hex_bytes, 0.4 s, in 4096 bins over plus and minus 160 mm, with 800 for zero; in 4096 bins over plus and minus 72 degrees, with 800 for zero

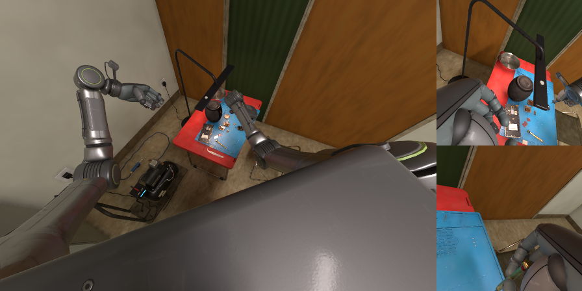R 182 728 630, 0 100 0, 97 0 25, 0, tips 21 43 127, 23 65 130, 8 54 74, -12 51 67, -26 50 60. L -251 464 486, 74 59 -31, -7 -38 -92, 10, tips 21 -36 128, 21 -76 130, 7 -52 88, -12 -48 79, -25 -47 71. Camera 804, 0 85 52, 100 0 0

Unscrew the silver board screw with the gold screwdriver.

7ED8048008087F787AFFF800800800800800800800800800800800800800800800800800800800800800E8F800800800800800800800800800800800800800800800
